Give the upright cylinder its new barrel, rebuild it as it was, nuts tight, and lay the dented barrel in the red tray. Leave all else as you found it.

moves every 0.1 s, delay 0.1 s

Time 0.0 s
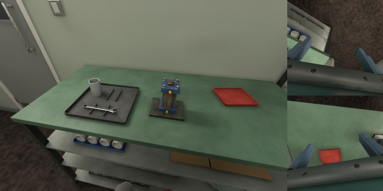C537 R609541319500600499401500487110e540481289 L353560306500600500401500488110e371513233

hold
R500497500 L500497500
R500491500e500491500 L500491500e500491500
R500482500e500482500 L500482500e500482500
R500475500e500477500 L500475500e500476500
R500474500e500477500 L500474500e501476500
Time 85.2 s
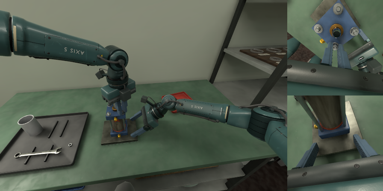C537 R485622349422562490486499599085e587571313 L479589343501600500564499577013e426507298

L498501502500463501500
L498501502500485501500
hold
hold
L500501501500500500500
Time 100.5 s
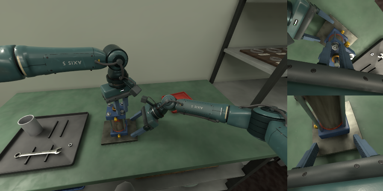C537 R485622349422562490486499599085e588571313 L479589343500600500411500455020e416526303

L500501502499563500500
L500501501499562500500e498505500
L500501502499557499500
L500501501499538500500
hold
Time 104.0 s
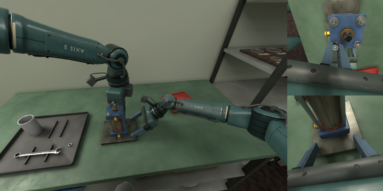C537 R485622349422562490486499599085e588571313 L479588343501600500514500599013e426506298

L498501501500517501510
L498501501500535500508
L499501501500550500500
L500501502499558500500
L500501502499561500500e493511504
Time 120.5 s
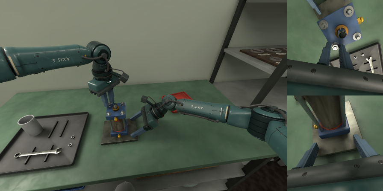C537 R485622349422562490486499599085e588571313 L463589355500600500439500421021e411528301

L500501502499562500500
L500501502499563499500
L500501501499562499500
L500501501499558500500
L500501501499537500500
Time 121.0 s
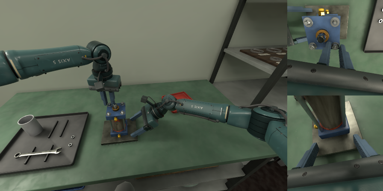C537 R485622349422562490486499599085e588571313 L463589355500600500402500520021e411531302

L500501502500514500500
L500501502500502500500
hold
L500501501500497500489
L500501501500484500500
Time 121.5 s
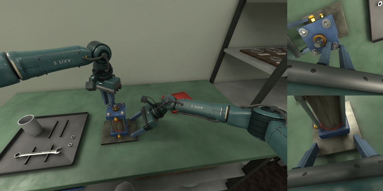C537 R485622349422562490486499599085e588571313 L463589355500600500409500542020e411532302

L499501501500468500500
L500501501500453500500e501493499
L500501501500443501500
L500501501500438501500
L500501501500438500500
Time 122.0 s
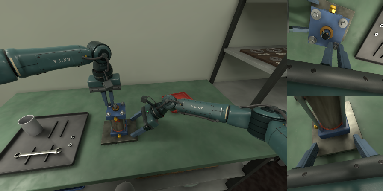C537 R485622349422562490486499599085e588571313 L463589355500600500405500470013e411530302

L500501501501438500500
L500501501501438501500
L500501501501437501500e502491499
L500501501500438500500
L500501502500438500500
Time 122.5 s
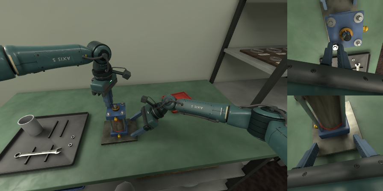C537 R485623349422562490486499599085e588571313 L463589354500600500487500401013e412527301

L500501502501438501500
L500501502501438501500e503490498
L500501502501438501500
L500501502501438500500
L500501502501438500500
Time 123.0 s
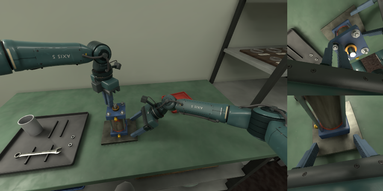C537 R485622349422562490486499599085e588571313 L463589354500600500583500445013e413523301

L500501502501438501500
L500501502500438501500e506490499
L499501502500438501500
L499501502501437501500
L499501502501438501500
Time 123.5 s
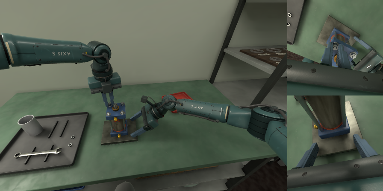C537 R485622349422562490486499599085e587571313 L464589354500600500586500551013e415519300

L499501502500438501500
L499501502500438501500e509487498
L499501502500442501500
L498501502500463501500
L498501502500486501500
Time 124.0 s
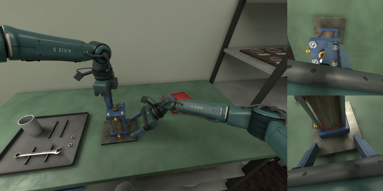C537 R485622349422562490486499599085e587571313 L464589355501600500497500600013e418513299

hold
hold
L498501502500516500510
L499501502500534500508
L499501501499550500500
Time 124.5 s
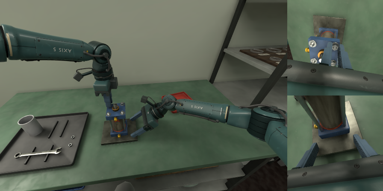C537 R485622349422562490486499599085e587571313 L463589355500600500506500600019e419513299

L500502501499558500500
L500501501499561499500
L500501501499562499500
L500501501499562499500
L500502501499563499500e496508501
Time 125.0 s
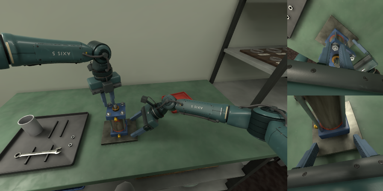C537 R485622349422562490486499599085e588571313 L463589355500600500590500545021e415519300

L500501502500563499500
L500501502500562499500
L500501501499562500500
L500501501499562500500
L501501501499562499500
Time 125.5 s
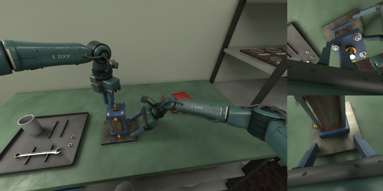C537 R485622349422562490486499599085e588571313 L463589355500600500585500447021e413523301

L500501501499562499500e498506501
L500501502499562499500
L500501502499561499500
L499502501499562500500
L499501501500562500500e498504500
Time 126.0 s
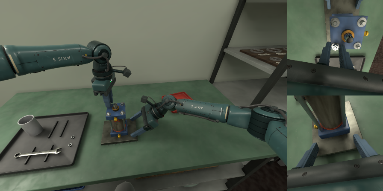C537 R485622349422562490486499599085e588571313 L463589355500600500479500402021e412527301

L500501501499562499500
L501501502499562499500
L500501502499562499500
L500501501499562500500
L500501501499563500500e500502500
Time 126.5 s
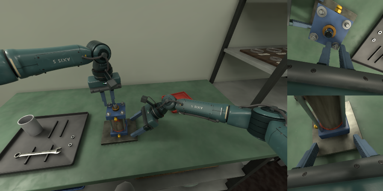C537 R485622349422562490486499599085e588571313 L463589355500600500403500477021e411530302

L501501501499559499500
L500501502500538499500
hold
L500501501500502500500
hold
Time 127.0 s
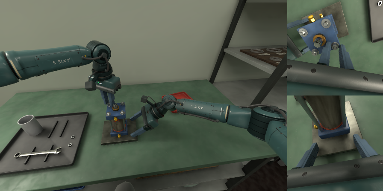C537 R485622349422562490486499599085e588571313 L463589355500600500409500542021e411532302

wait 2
L499501501500484500489
L499501501500466501500
L500501502500451501500
L500501502500443500500
L500501502501439500500e501492499
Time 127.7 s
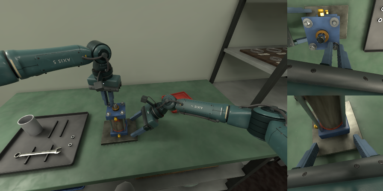C537 R485622349422562490486499599085e588571313 L463589354500600500401500512013e411531302

L500501502501438501497
L500501502500437501497
L500501502500437500497
L500501502501438500497
L500501502501438501497e502492499
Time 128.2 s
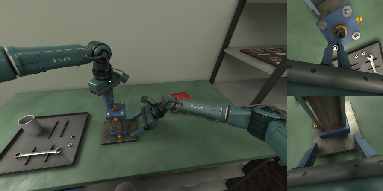C537 R485622349422562490486499599085e588571313 L463589355500600499454500411013e412528302

L500501502501438501500
L500501502501438501500
L500501502501438500500
L500501502501438500500e502491498
L500501502501438501500
